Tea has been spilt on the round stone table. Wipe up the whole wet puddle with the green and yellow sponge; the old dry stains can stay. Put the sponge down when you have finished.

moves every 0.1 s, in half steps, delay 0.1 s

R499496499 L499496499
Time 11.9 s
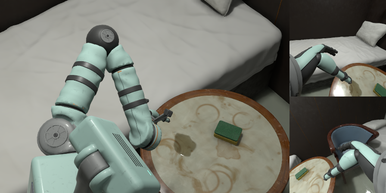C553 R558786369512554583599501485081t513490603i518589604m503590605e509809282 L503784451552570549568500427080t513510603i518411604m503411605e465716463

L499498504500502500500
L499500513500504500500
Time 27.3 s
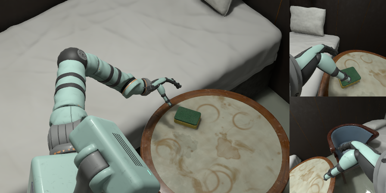C553 R558786369512555583599501485081t513490603i518589604m503590605e509810282 L521829502571564471462500407080t512507604i518414605m504413605e438747471

hold
hold
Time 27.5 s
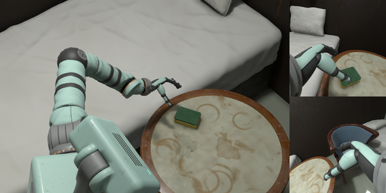C553 R558786369512555583599501485081t513490603i518589604m503590605e509810282 L521829502571564471462500407080t512507604i518414605m504413605e438747471

hold
hold
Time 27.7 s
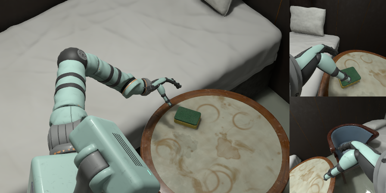C553 R558786369512555583599501485081t513490603i518589604m503590605e509810282 L521829502571564471462500407080t512507604i518414605m504413605e438747471

done
